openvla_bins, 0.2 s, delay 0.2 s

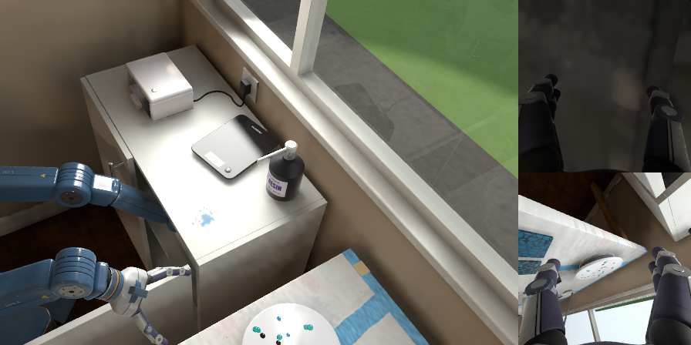R -184 280 997, 62 43 66, 22 -90 38, 126, tips 0 -75 146, 12 74 147, -12 74 147. L -45 111 1561, 91 -12 39, -22 66 72, 126, tips 0 72 147, 12 -74 147, -12 -74 147. Camera 1401, 9 -63 -77

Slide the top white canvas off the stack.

128 128 128 128 128 128 255 128 128 128 128 128 128 128 128 128 124 129 126 128 128 128 255 128 129 128 128 128 128 128 128 128
